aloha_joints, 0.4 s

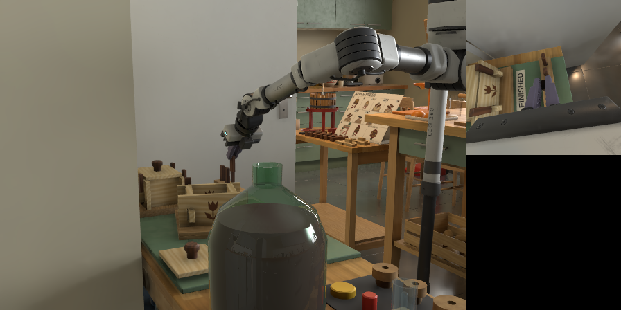R joints -13 99 111 99 76 26 11, 674 -427 152, 2 -67 -75, -100 -3 0, 9. Torso joints 647. Base. Camera 1323 931 432, -43 -89 -18, -90 43 -1
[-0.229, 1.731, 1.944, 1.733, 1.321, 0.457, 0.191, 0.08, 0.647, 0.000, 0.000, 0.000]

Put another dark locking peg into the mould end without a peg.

[-0.250, 1.938, 2.025, 1.860, 1.637, 0.349, -0.445, 0.00, 0.647, 0.000, 0.000, 0.000]
